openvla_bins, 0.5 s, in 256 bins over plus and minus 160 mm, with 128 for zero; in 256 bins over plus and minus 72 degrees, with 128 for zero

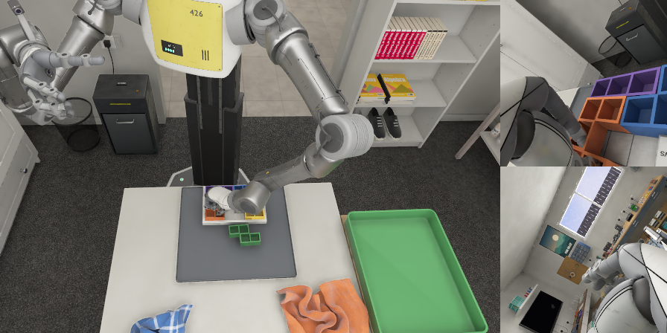R -303 -158 620, 97 13 -20, -23 78 -58, 104, tips 9 -10 133, 25 112 135, 7 113 135, -11 113 131. L -122 150 1205, -29 64 71, 75 62 -24, 2, tips 16 -37 134, 17 -62 135, 7 -49 67, -11 -47 60. Base. Camera 1087, 6 -61 -79

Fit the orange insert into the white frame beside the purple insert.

128 128 128 128 128 128 255 128 128 128 128 128 128 128 128 128 128 128 128 127 129 130 128 128 128 14 128 139 131 126 118 131 128 128 128 128 128 128 128 128 128
